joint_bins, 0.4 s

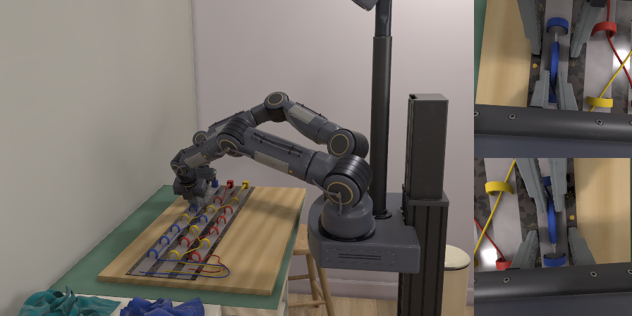R joints 29 61 36 65 -33 63 -82, 603 -223 840, 1 38 -93, 100 -2 0, 41. L joints -19 79 12 48 -1 48 -71, 604 -174 842, 2 -53 -85, -100 2 -4, 10. Torso joints 509. Base. Camera 64 1595 1478, 20 -95 -25, -98 -20 -3

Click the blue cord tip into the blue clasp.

120 118 111 127 112 134 134 94 111 147 127 95 128 139 141 2 128 128 128 128
